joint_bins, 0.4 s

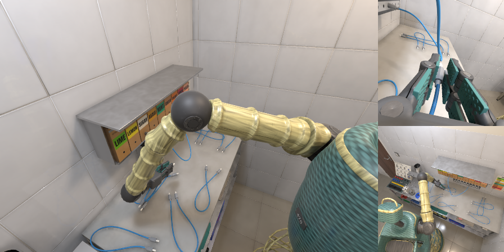R joints 116 -12 -1 87 -45 -92 -26, 693 -304 210, -50 -83 -22, -86 51 2, 16. Torso joints 781. Base. Camera 501 319 919, 10 -81 -57, -99 -10 -2

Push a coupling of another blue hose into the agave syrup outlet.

175 126 168 181 54 124 133 1 128 128 128 128
